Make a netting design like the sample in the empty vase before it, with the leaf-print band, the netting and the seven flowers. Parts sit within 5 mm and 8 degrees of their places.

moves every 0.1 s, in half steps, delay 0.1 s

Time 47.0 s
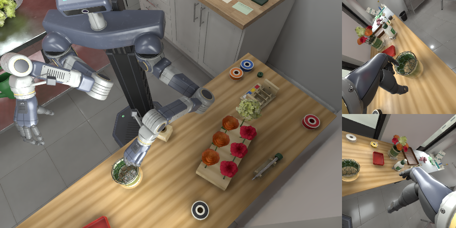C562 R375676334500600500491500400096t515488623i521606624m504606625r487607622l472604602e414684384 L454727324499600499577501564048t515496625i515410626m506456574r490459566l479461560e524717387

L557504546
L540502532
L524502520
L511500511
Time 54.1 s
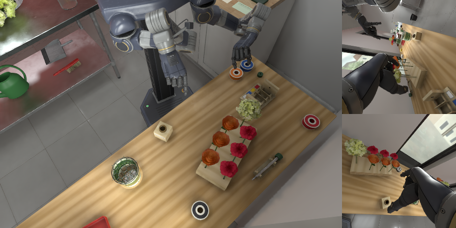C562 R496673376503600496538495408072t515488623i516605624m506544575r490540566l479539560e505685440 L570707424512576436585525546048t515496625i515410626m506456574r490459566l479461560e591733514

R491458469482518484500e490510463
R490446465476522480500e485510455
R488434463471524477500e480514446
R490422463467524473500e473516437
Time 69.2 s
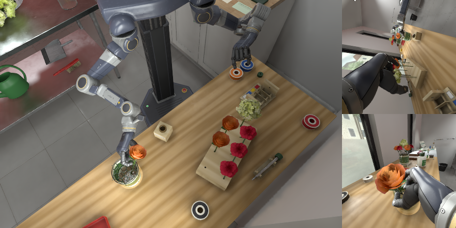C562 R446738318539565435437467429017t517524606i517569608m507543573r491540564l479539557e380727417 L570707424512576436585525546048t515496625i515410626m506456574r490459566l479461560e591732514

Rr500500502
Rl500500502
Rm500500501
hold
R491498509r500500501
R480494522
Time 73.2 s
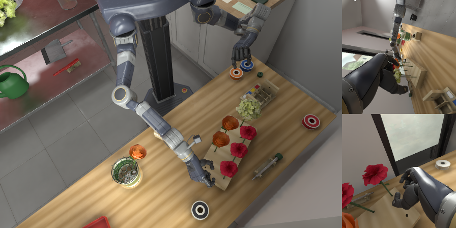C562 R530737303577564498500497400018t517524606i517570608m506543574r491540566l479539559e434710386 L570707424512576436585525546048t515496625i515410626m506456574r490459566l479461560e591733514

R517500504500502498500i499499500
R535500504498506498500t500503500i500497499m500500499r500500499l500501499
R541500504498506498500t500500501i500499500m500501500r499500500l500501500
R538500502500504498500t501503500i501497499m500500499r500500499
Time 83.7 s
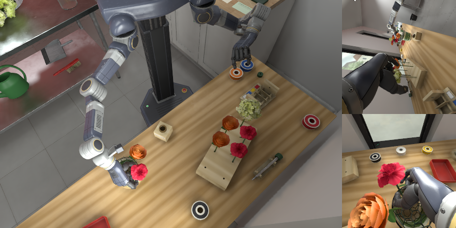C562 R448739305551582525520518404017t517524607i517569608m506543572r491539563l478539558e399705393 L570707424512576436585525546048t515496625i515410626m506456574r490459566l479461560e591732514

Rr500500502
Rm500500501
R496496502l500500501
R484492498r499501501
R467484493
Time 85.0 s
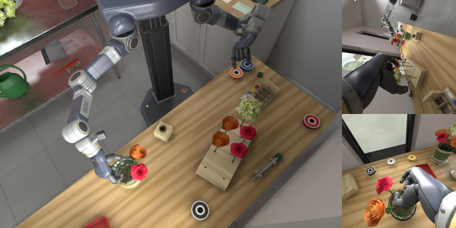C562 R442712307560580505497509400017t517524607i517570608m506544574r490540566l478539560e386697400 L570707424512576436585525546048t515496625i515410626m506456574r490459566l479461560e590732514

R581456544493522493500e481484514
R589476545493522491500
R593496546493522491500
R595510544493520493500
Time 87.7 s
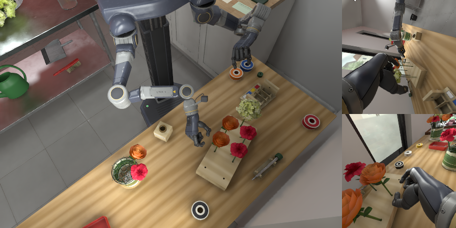C562 R528737340564566461450498414016t517525606i517569607m506544574r490540566l478539560e430708386 L570707424512576436585525546048t515496625i515410626m506456574r490459566l479461560e591733514

R536500480t500501500i500499500m499500500r501500500l501500500
R534500480t500503499i500497499m500500499r500500499l501500499
R528500483t500501500i500499500m500500501r500500501l500500501
R523500486i500498500r499500500l500500499
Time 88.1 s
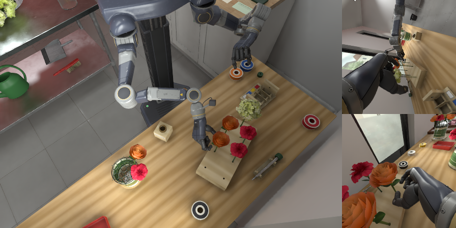C562 R535738336564567461450498414012t517528606i517567607m506543573r490540565l479539559e438708386 L571708424512576436585525546048t515496625i515410626m506456574r490459566l479461560e591733514

R517498490i500500501r500500501l500500501e520490500
R513498493
hold
R500500500
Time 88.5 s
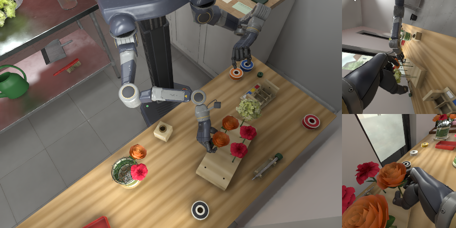C562 R538738334564566461450498414012t517528606i517567608m506543574r490540566l479539560e442707386 L570707424512576436585525546048t515496625i515410626m506456574r490459566l479461560e591733514

Rl500500499
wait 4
R496498500
hold
hold
hold
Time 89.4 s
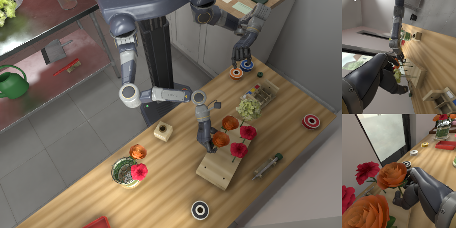C562 R538738334564566461450498414012t517528606i517566608m506543574r490540566l478539559e442707386 L570707424512576436585525546048t515496625i515410626m506456574r490459566l479461560e591733514

Rt500505500i500495500
hold
Ri501495500
Ri501495500
Ri501495500
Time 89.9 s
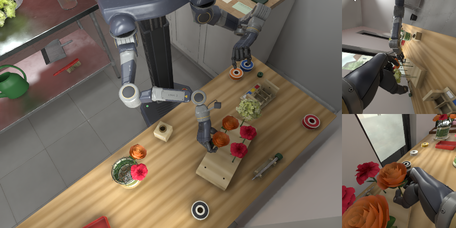C562 R538738334564566461450498414005t517533606i518561608m506543574r490540566l478539559e442707386 L570707424512576436585525546048t515496625i515410626m506456574r490459566l479461560e591733514

Rt500501500i500495500
Rt500502500i500495500
Rt500503501i500495500
Rt501504500i501495499
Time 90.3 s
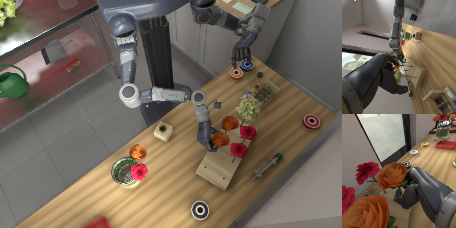C562 R538738334564566461450498414000t517535606i519555608m506543574r490540566l478539559e442707386 L570707424512576436585525546048t515496625i515410626m506456574r490459566l479461560e591733514

Ri501496499
Rt500500499i500498499
Rt500502498i500497498m500500498r500500498l501500498
Rm500500497r500500497
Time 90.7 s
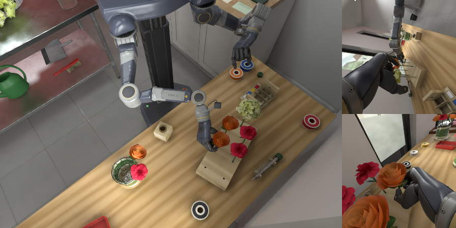C562 R538738334564566461450498414000t517535606i519553608m506543573r490540565l479539558e442707386 L570707424512576436585525546048t515496625i515410626m506456574r490459566l479461560e591733514

Rt501504498i501496498m500500497l501500497
Rm500500497r500500497
Rm500500497r500500497l500500497
Rm500500497r500500497
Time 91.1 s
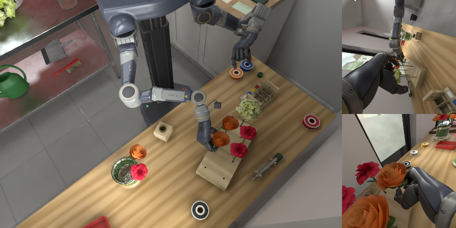C562 R538738334564566461450498414000t518536606i519553608m506544570r490540562l479539556e442707386 L570707424512576436585525546048t515496625i515410626m506456574r490459566l479461560e591733514

Rl501499500
Rl501499500
hold
Rl501499500
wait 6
R498474502
R498448502
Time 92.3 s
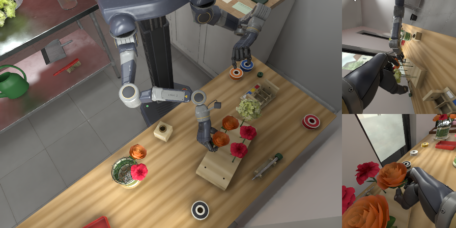C562 R538737334564567461450498414000t518536606i519553608m506544568r490540560l480537555e442706386 L570707424512576436585525546048t515496625i515410626m506456574r490459566l479461560e591733514

R500434502
R498432502e504462496
R488440497504500500500
R471448491510500501500
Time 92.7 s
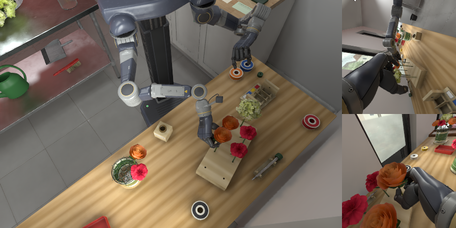C562 R538723334564567461450498414000t518536606i519552608m506544568r490540560l480537555e441699385 L570707424512576436585525546048t515496625i515410626m506456574r490459566l479461560e591733514

R448446483512500501500
R429436479510498499500e445474496
R417434477508498499500e437468497
R415436477506500499500e438474503
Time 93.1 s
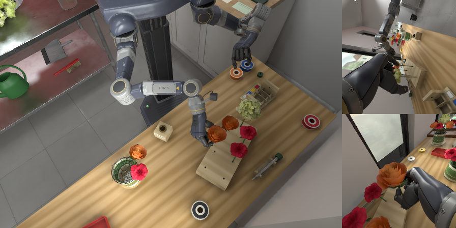C562 R523709329564570468450506414000t518536606i519552608m506544568r490540560l480537555e430693384 L570707424512576436585525546048t515496625i515410626m506456574r490459566l479461560e591733514

R417438475506500499500e446478504
R417440473506500501500e447476508
R414444471e449480510
R414446471504500500500e453484511
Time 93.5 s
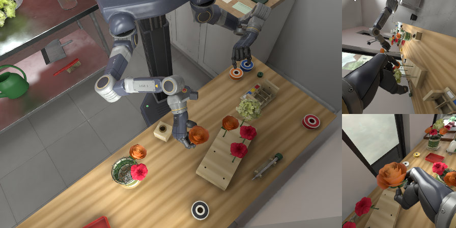C562 R505696323563571470450509414000t518536606i519552608m506544568r490540560l480537555e418689385 L570708424512576436585525546048t515496625i515410626m506456574r490459566l479461560e590733514

R414446471504500500500e455478513
R410450469504500500500
R410452467504500500500
R410456465504500500500
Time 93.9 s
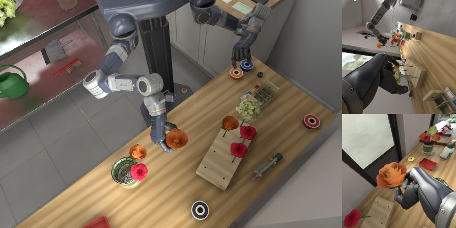C562 R488686317564572473450512414000t518536606i519552608m506544568r490540560l480537555e408685388 L570707424512576436585525546048t515496625i515410626m506456574r490459566l479461560e591733514

R410462463e469484513
R407466462502500500500e473484513
R407472462504500500500e481484510
R407478460504500500500e490488505
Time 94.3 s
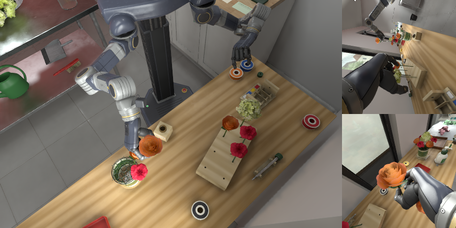C562 R468678308564573475450514414000t518536606i519552608m506544568r490540560l480537555e402681391 L570707424512576436585525546048t515496625i515410626m506456574r490459566l479461560e591733514

R407488456504500502500e502502500
R409504453e506506495
R418526452504502500500
R429544455504502500500
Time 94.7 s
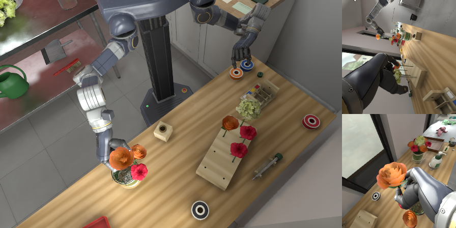C562 R446679296564574478450517415000t518536606i519552608m506544568r490540560l480537555e402682391 L570707424512576436585525546048t515496625i515410626m506456574r490459566l479461560e591733514

R448568463
R467584473502500502500
R482584486
R493574495
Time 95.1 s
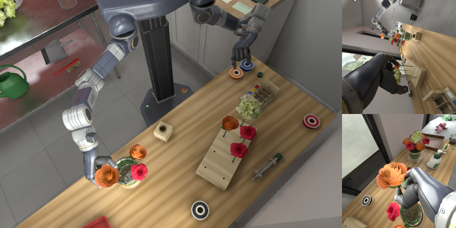C562 R438694290564575480451519415000t518536606i519552608m506544568r490540560l480537555e401691391 L570707424512576436585525546048t515496625i515410626m506456574r490459566l479461560e591733514

R498552500e488532505
R500530502
R500512504
hold
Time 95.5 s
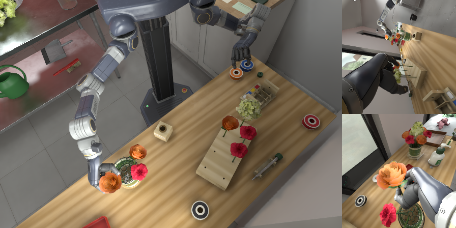C562 R438704289563575479450519415000t518536606i519552608m506544568r490540560l480537555e399696392 L570707424512576436585525546048t515496625i515410626m506456574r490459566l479461560e591733514

hold
R498498502502500500500
hold
hold
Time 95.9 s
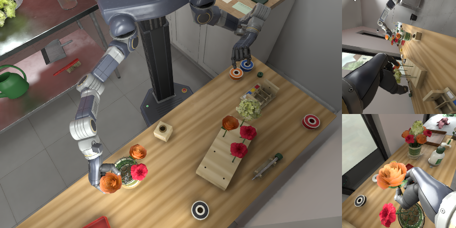C562 R438704289563575480450519415000t518536606i519552608m506544568r490540560l480537555e400695391 L570707424512576436585525546048t515496625i515410626m506456574r490459566l479461560e591733514

hold
R500498504
R500500504
R503512508498500500500
R505524512
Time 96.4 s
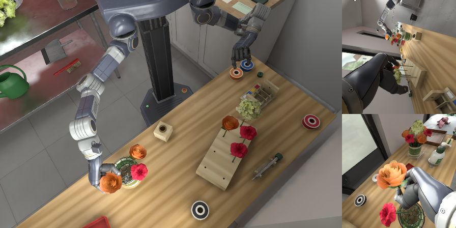C562 R438705289563575480450519415000t518536606i519552608m506544568r490540560l480537555e399697392 L570707424512576436585525546048t515496625i515410626m506456574r490459566l479461560e591733514

R503540514
R500550514
R498556514
R498558516
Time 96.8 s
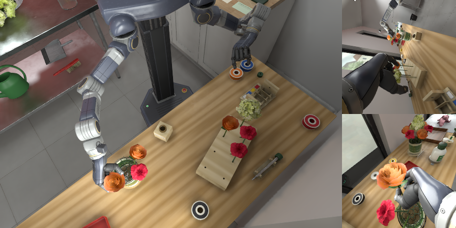C562 R438714292563575479450519415000t518536606i519552608m506544568r490540560l480537555e396705395 L570707424512576436585525546048t515496625i515410626m506456574r490459566l479461560e591733514

R498558516e486534518
R496558517500498500500
R498552514502498500500
R499546510506500501500
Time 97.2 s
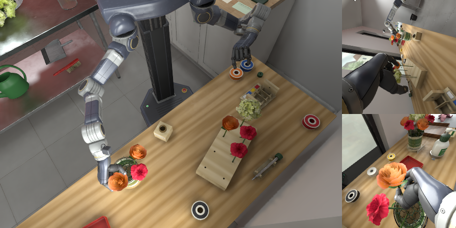C562 R438729295564575480451519415000t518536606i519552608m506544568r490540560l480537555e393713398 L570707424512576436585525546048t515496625i515410626m506456574r490459566l479461560e591733514

R500534504506500501500
R500526502508498501500
R500520502510498501500
R500516502508498501500
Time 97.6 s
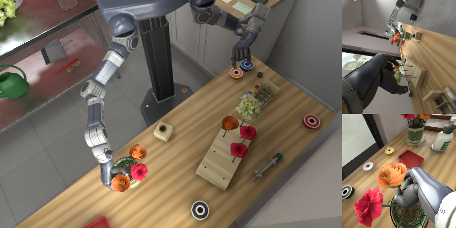C562 R438736296563576486451524416000t518536606i519552608m506544568r490540560l480537555e395714398 L570707424512576436585525546048t515496625i515410626m506456574r490459566l479461560e591733514

R500512500506498501500
R500508500506500501500
R500504502504500502500
hold
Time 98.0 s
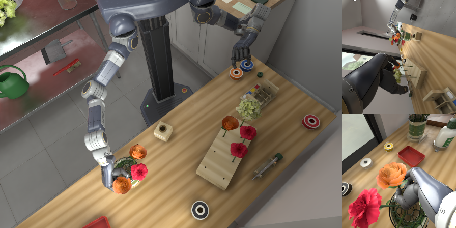C562 R438738295562577489452527417000t518536606i519552608m506544568r490540560l480537555e396714396 L570707424512576436585525546048t515496625i515410626m506456574r490459566l479461560e591733514

hold
R498498502
hold
Rt500502499i500498499l500500501
Rt501500500i500499500l500500501
Rt500498500i500502500l500500499
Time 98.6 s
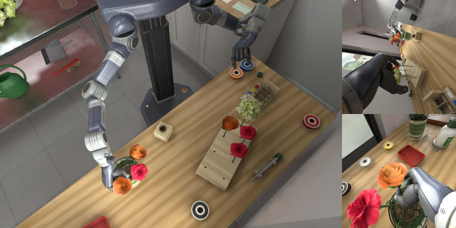C562 R438738295562578490452528417000t518536606i519553608m506544568r490540561l479537555e396713396 L570707424512576436585525546048t515496625i515410626m506456574r490459566l479461560e591733514

Rt500497501i500503500l500500499
Rt500496500i500504499
Rt500493500i499511500m500500502r500500502l500500501
Rt499491500i498514500m500500504
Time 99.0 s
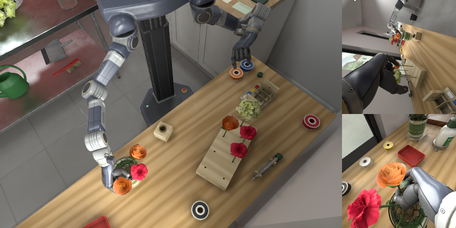C562 R438738295562578490452527417005t518531606i519558607m506544568r490540561l479537555e396713396 L570707424512576436585525546048t515496625i515410626m506456574r490459566l479461560e591733514

Rt499494501m500500505l501500502
Rt500497500m500500504r500500502l500501503
Rt500499500r500500502
Rr500500502l500501502
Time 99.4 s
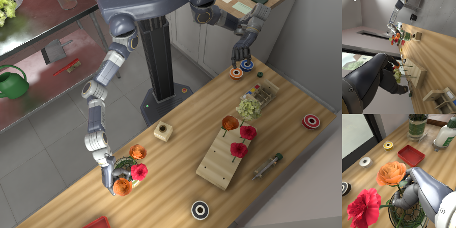C562 R438738295562578490452527417017t517525606i517569608m506543573r490540563l479538557e396713396 L570707424512576436585525546048t515496625i515410626m506456574r490459566l479461560e591733514

Rm500500501r500500502
Rl500501501
Rr500500502
R491494507
R473488515
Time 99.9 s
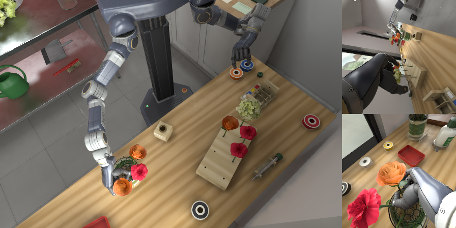C562 R437738296562578490452527417017t517524606i517569608m506543574r490540566l478539559e396714397 L570707424512576436585525546048t515496625i515410626m506456574r490459566l479461560e591733514

R460484520
R456480523
R467466530e470490517
R484448538
